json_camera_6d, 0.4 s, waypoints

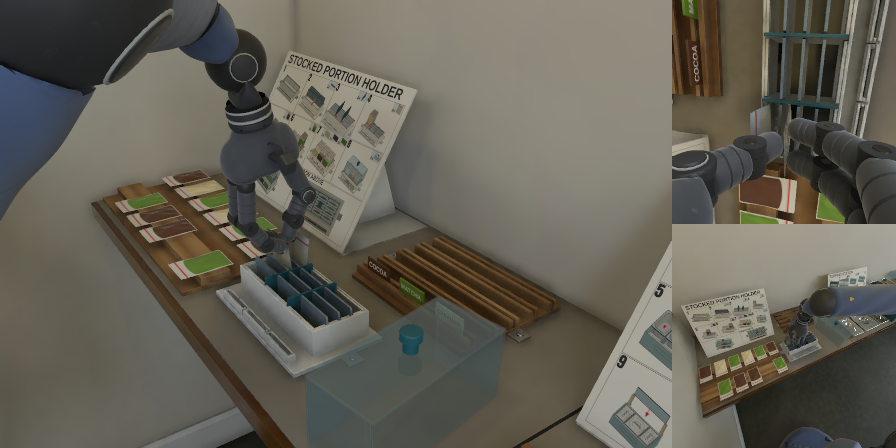R -82 14 941, 16 83 54, -82 42 -39, 3, tips 0 -12 176, 15 13 177, -15 13 177. Base. Camera 518, -1 -90 -44
{"arm": {"position": [-0.082, 0.014, 0.941], "rotation": [0.547, 0.379, -0.746, -0.821, 0.417, -0.390], "gripper": 0.003, "thumb": [0.000, -0.012, 0.176], "index": [0.015, 0.013, 0.177], "middle": [-0.015, 0.013, 0.177]}, "base": [0.000, 0.000, 0.000]}

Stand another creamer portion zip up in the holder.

{"arm": {"position": [-0.070, 0.002, 0.947], "rotation": [0.549, 0.363, -0.753, -0.764, 0.583, -0.277], "gripper": 0.010, "thumb": [0.000, -0.017, 0.176], "index": [0.015, 0.015, 0.178], "middle": [-0.015, 0.016, 0.178]}, "base": [0.000, 0.000, 0.000]}
